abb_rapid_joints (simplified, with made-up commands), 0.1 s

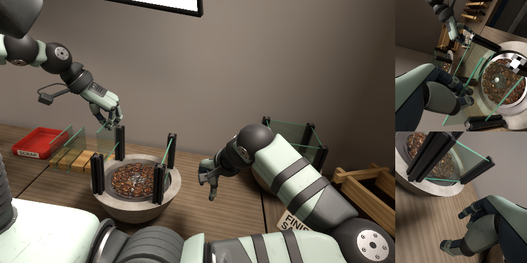R joints 160 80 50 132 70 -12 -63, 394 -281 1019, 1 -1 -100, 87 49 0, 30, tips 13 10 105, 12 69 105, 5 36 62, -8 34 55. L joints 150 25 51 104 14 -36 -76, 455 -3 1130, 25 -5 -97, 0 100 -5, 0, tips 13 -32 104, 20 -43 106, 5 -43 104, -8 -31 50. Torso joints 686. Base. Camera -181 -263 1490, 88 4 -47, 10 -99 11
T_ROB_R: MoveAbsJ [159.6,80.1,50.0,132.4,69.6,-12.0,-62.9], v10, fine, tool0;
T_ROB_R: g_MoveTo 30.3;
T_ROB_R: Set_thumb [13.0,9.9,104.8];
T_ROB_R: Set_index [12.5,69.2,105.4];
T_ROB_R: Set_middle [5.1,36.5,61.9];
T_ROB_R: Set_ring [-8.4,33.9,55.2];
T_ROB_L: MoveAbsJ [150.3,25.0,51.2,103.7,14.3,-36.3,-76.1], v10, fine, tool0;
T_ROB_L: g_MoveTo 0.0;
T_ROB_L: Set_thumb [12.6,-31.9,104.2];
T_ROB_L: Set_index [19.9,-43.0,105.8];
T_ROB_L: Set_middle [5.1,-43.4,104.2];
T_ROB_L: Set_ring [-8.0,-31.5,49.6];
Set_torso [686.4];
Set_base [0.0,0.0,0.0];

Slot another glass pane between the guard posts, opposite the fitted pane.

T_ROB_R: MoveAbsJ [159.7,80.2,50.0,132.4,69.7,-12.0,-62.9], v10, fine, tool0;
T_ROB_R: g_MoveTo 31.0;
T_ROB_R: Set_thumb [13.1,9.6,104.8];
T_ROB_R: Set_index [12.5,69.4,105.4];
T_ROB_R: Set_middle [5.2,36.4,61.2];
T_ROB_R: Set_ring [-8.4,33.7,54.6];
T_ROB_L: MoveAbsJ [148.1,25.1,49.7,107.4,13.1,-31.2,-77.3], v200, fine, tool0;
T_ROB_L: Set_thumb [15.5,-51.6,95.3];
T_ROB_L: Set_index [17.1,-32.6,101.7];
T_ROB_L: Set_middle [4.4,-35.7,99.9];
T_ROB_L: Set_ring [-8.1,-31.9,50.0];
